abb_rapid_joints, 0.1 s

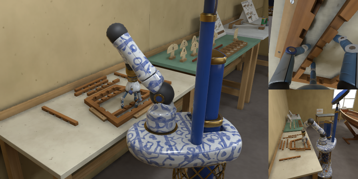R joints 28 38 -58 127 47 43 -72, 136 -344 21, -3 2 -100, 68 -74 -3, 85, tips 0 -16 147, 59 34 146, -59 33 146. Torso joints 541. Base. Camera 362 1112 791, -14 -90 -42, -99 16 -1
MoveAbsJ [28.4,37.9,-57.7,127.0,47.3,42.9,-71.6], vmax, fine, tool0;
g_MoveTo 85.0;
Set_thumb [0.0,-15.6,146.8];
Set_index [59.1,34.3,146.2];
Set_middle [-58.7,33.5,146.5];
Set_torso [540.8];
Set_base [0.0,0.0,0.0];

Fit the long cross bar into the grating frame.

MoveAbsJ [27.8,37.3,-58.5,126.9,46.4,43.4,-71.0], vmax, fine, tool0;
g_MoveTo 84.3;
Set_thumb [0.0,-16.0,146.2];
Set_index [58.7,34.0,146.3];
Set_middle [-58.6,33.4,146.3];
Set_base [0.2,0.2,0.0];
